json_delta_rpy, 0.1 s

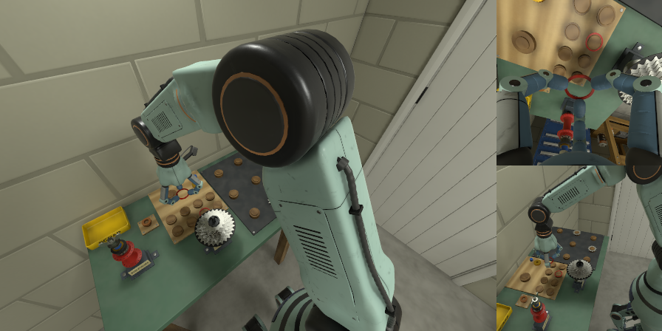R 456 126 147, 0 0 -100, -100 6 0, 34, tips 0 -25 132, 22 13 132, -21 13 132. Base. Camera 40 163 645, 57 -40 -71, -58 -82 0

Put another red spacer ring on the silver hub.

{"arm": {"position": {"x": -15.3, "y": -4.4, "z": 13.8}, "rotation": {"roll": -0.1, "pitch": 0.1, "yaw": -3.1}, "grip": 0.14, "thumb": {"thumb_x": 0.0, "thumb_y": 1.1, "thumb_z": -0.9}, "index": {"index_x": -1.0, "index_y": -0.4, "index_z": -1.0}, "middle": {"middle_x": 1.0, "middle_y": -1.0, "middle_z": -1.0}}}
